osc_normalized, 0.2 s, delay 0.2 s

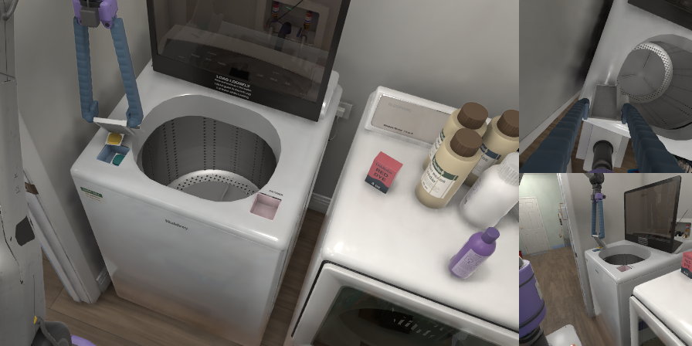R 666 124 107, -13 -2 -99, 12 -99 0, 81. Camera -91 -329 985, 61 5 -79, 20 -98 9

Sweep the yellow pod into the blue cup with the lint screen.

[-0.085, -0.011, -0.006, 0.000, 0.000, 0.000, 0.25]
